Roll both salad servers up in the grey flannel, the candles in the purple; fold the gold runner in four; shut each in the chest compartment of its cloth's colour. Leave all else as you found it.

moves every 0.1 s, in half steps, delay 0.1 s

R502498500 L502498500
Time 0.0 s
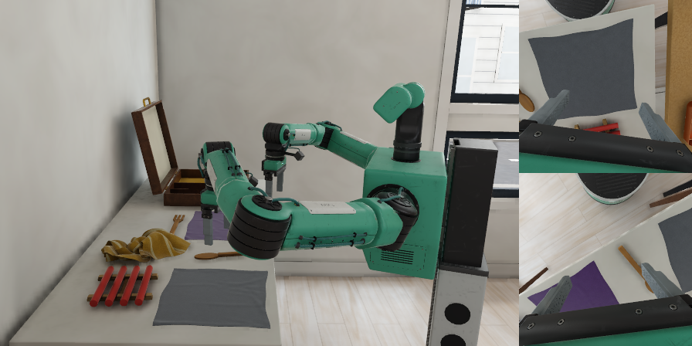C515 R516625631501600501466501406110e569583706 L476622533501600499466500406110e502580445

B501497505
B504490518
B507481534
B510473548
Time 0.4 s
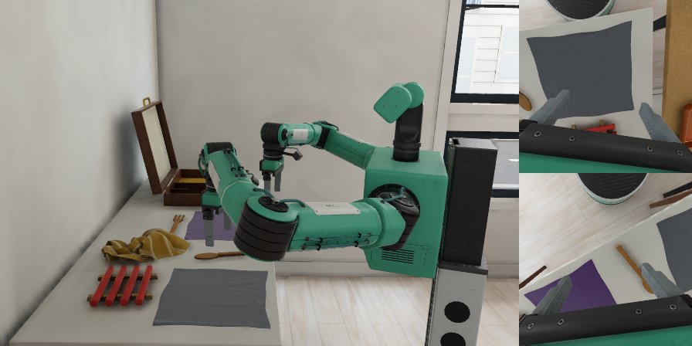C515 R513625630501600501470501405110e565583707 L477622530501600500469500405110e505580444

B513467559
B514463564
B514464563
B513467560
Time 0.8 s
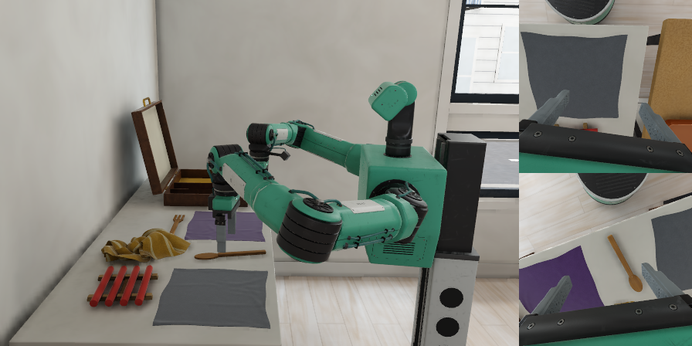C515 R501625626501600501487501401110e540583711 L483622522501600499487500401110e525580442

B511473550
B507480535
B504489519
hold
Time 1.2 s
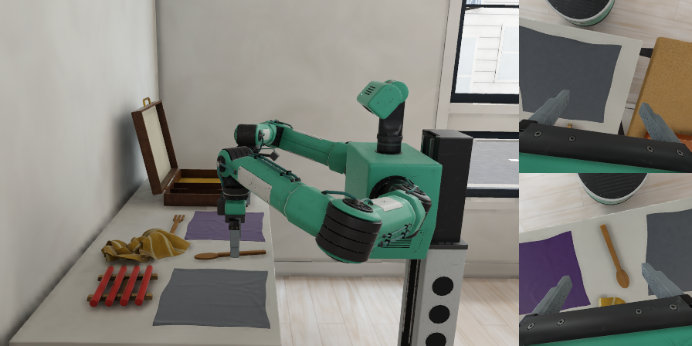C515 R492625622501600501501501400110e517583711 L488622516501600500500500400110e543580442

hold
hold
hold
hold
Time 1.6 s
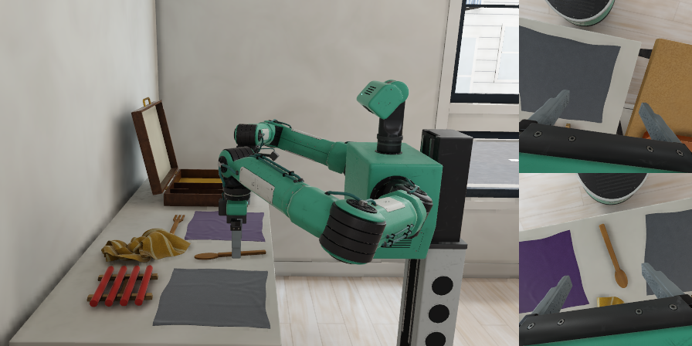C515 R492625621501600501501501400110e515583710 L489622515501600500501500400110e544580442

R483498519500508500497 L500498528500498500497
R461498535500518500492 L499498555500498500492
R441500552500528500500 L495500582500498500500
R431502562500534500495 L493502596500496500495
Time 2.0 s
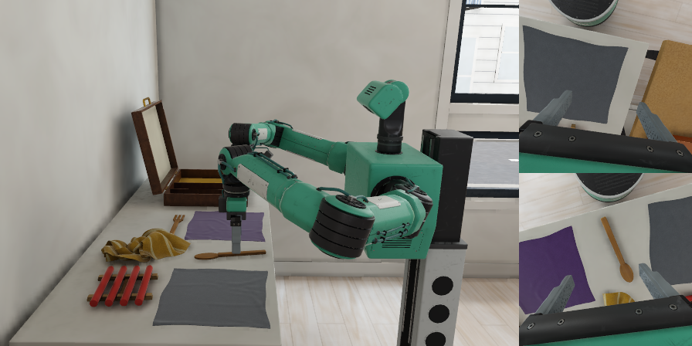C515 R486625626501600501491501400102e517583712 L488622523501600500502500400102e540579445

R429502562498538500500 L494502600500496500500e431480566
R428502560498538502495 L496504600500496502495e436478569
R432502557500536502500 L495506596500496502500e440482570
R436504557500536502495 L494508592502496500495
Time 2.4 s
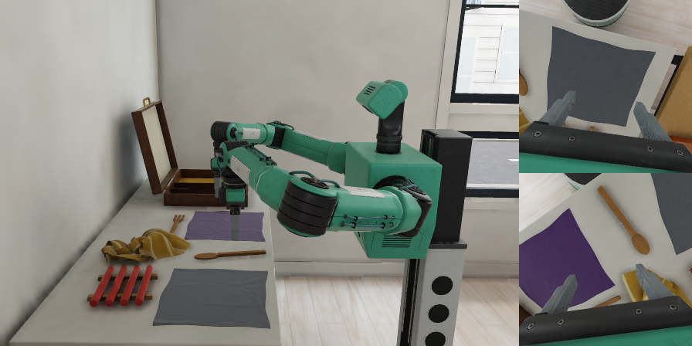C515 R469626639501600500464500407092e520585716 L486624545501600499505499400092e525575459

R438506554500538502500 L496510588502496500500
R441506550500538500494 L495510586500494502494
R445506547500536500500e495500495 L495512582
R447508547500536502495e495498495 L495514582502496502495
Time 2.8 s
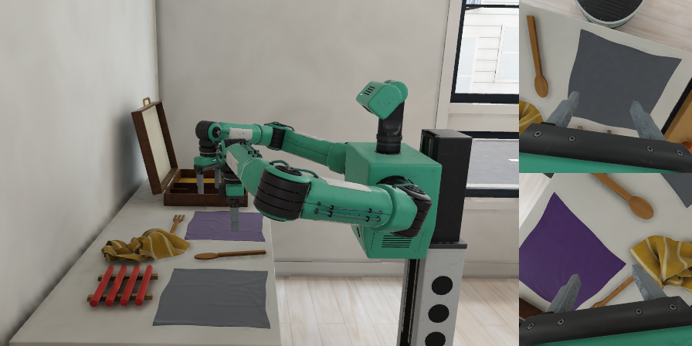C515 R455628651501600500439501421081e521587717 L484626565501600499509499400081e514573475

R448510545500536502500 L494516578502496500500
R452512542500536502495 L495518574500496500495
R454514542500538502500 L495520572500496502500e472504569
R456514541500538500495 L495520572502496502495e476504569
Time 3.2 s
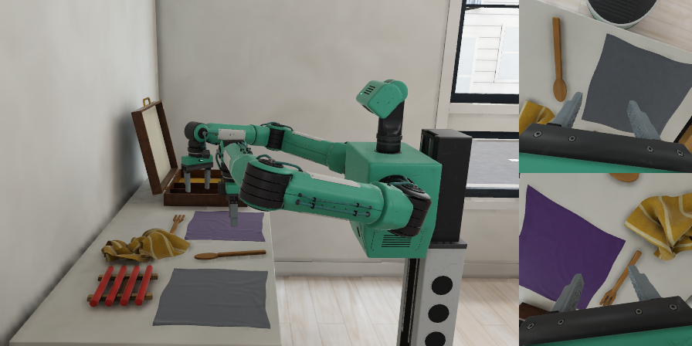C515 R444631661500600500419500441071e520587716 L483630582501600499512499401071e506573490

R458514539500536500500 L495520570502496502500e478510566
R461514535502536502495 L496524563500496502495e480514564
R465516534502536502500 L496526561500496500500e482518564
R465520534500536500495 L496528561502496500495e485518561
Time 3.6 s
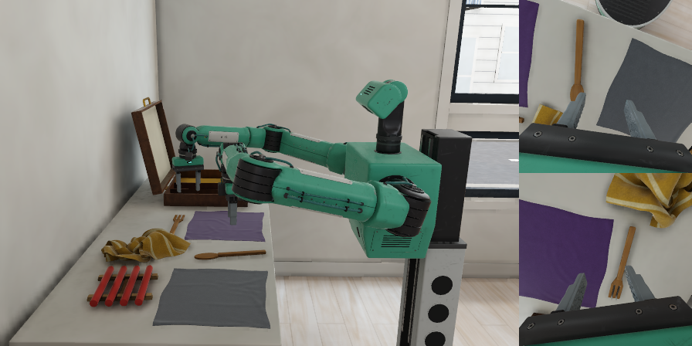C515 R434634670500600500406500467061e517588714 L481636598500600499515499401061e501574505

R467532532500532500500 L495538559502496502500
R472546527500526502496 L494548554500496502496
R477556524500522502500 L495560545
R483562521500518500500 L498562537
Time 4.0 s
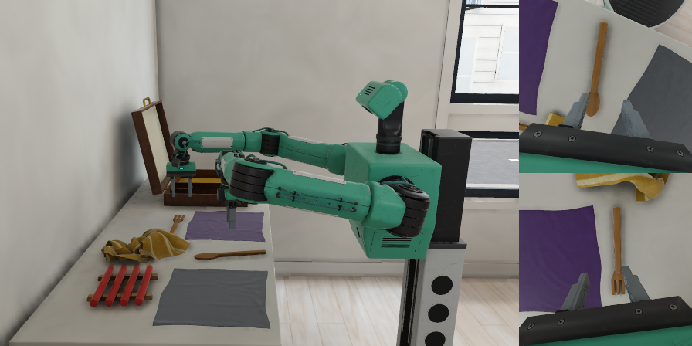C515 R426643677500600499401500489052e515592711 L479646611500600499518499402052e498579519

R488554514500514500500 L500554528
R493538507502510502500 L499538518502498502500
R498518502 L501520506
R502504498500500500497 L502504500500500500497
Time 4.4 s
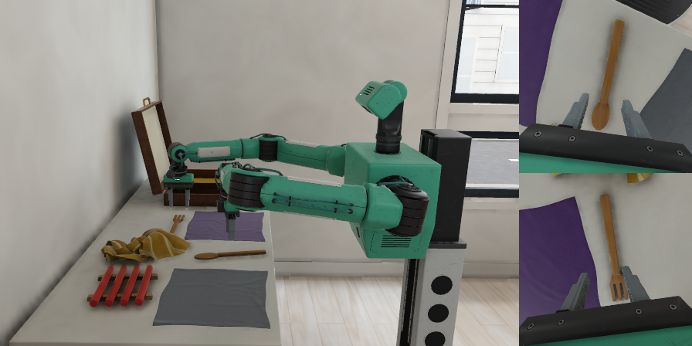C515 R424654681500600500400500499052e513597710 L479657617500600500519500402052e496586526

R502496498500500500497 L502498498500500500497
L502498500
Le500498502
R504496497500500500497
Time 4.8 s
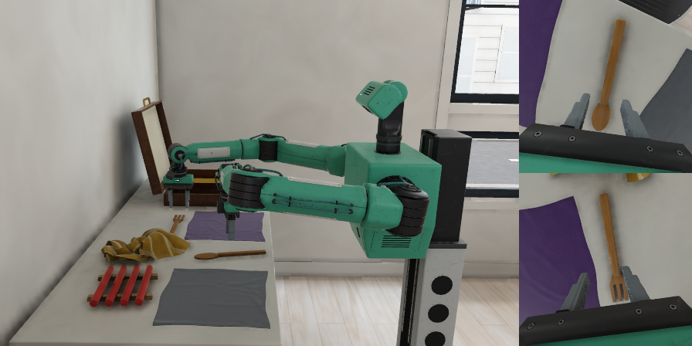C515 R423655681500600500400500499052e513597709 L479657617500600500519500402049e496587526

hold
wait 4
R503494495 L503496495
hold
hold
